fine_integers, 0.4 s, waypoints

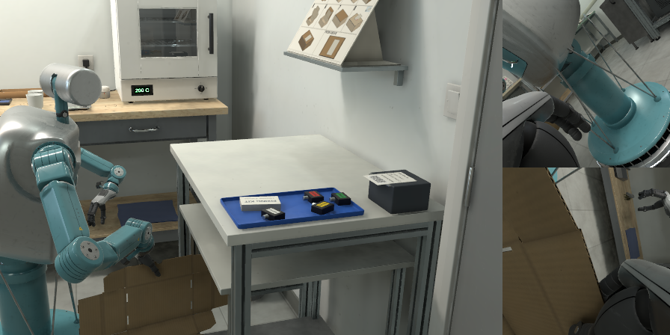R 433 -174 567, 49 -4 -87, -23 96 -18, 0, tips 15 38 124, 22 50 125, 4 49 125. L 266 357 544, -16 -26 -95, 51 80 -31, 72, tips 15 -3 125, 21 -90 125, 4 -90 125. Base. Camera 240 -1781 1442, 29 91 -30, 95 -30 1
43290,-17435,56703,-3722,26074,-1582,0,1530,3779,12394,2195,5032,12483,388,4908,12540,26630,35658,54431,-8484,-28999,4578,7176,1492,-347,12478,2130,-9020,12533,439,-9026,12507,0,0,0

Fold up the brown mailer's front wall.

40122,-18524,57788,-3600,26080,-1118,0,1679,6564,11126,1908,3437,11651,455,3826,11943,26629,35636,54418,-8469,-29002,4562,7144,1451,-373,12471,2133,-8932,12608,437,-9026,12504,1,4,1
